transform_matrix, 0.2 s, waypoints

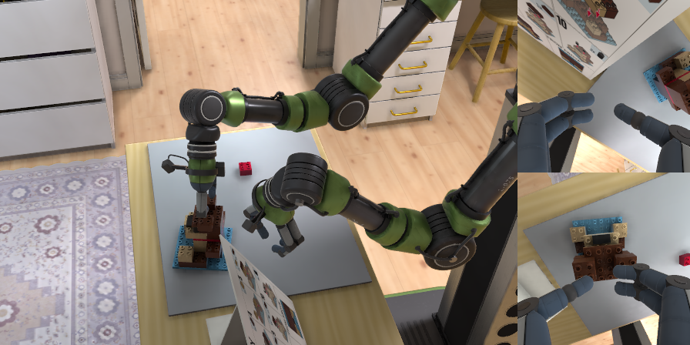R 660 -20 163, -2 -9 -100, -23 -97 10, 24, tips 0 -21 130, 12 19 130, -12 20 130. L 545 138 188, 0 0 -100, 59 -81 0, 23, tips 0 21 129, 12 -19 130, -12 -20 130. Base. Camera 733 989 1200, -14 -72 -68, -98 19 0
right matrix: 0.972 -0.234 -0.021 0.660 -0.235 -0.967 -0.095 -0.020 0.002 0.097 -0.995 0.163; gripper: 0.024; thumb: 0.000 -0.021 0.130; index: 0.012 0.019 0.130; middle: -0.012 0.020 0.130
left matrix: 0.808 0.590 0.002 0.545 0.590 -0.808 0.003 0.138 0.003 -0.001 -1.000 0.188; gripper: 0.023; thumb: 0.000 0.021 0.129; index: 0.012 -0.019 0.130; middle: -0.012 -0.020 0.130
base: 0.000 0.000 0.000

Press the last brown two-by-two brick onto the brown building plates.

right matrix: 0.963 -0.267 -0.025 0.644 -0.268 -0.960 -0.082 -0.028 -0.002 0.086 -0.996 0.167; middle: -0.012 0.019 0.130
left matrix: 0.808 0.590 0.002 0.544 0.590 -0.808 0.003 0.138 0.003 -0.001 -1.000 0.188
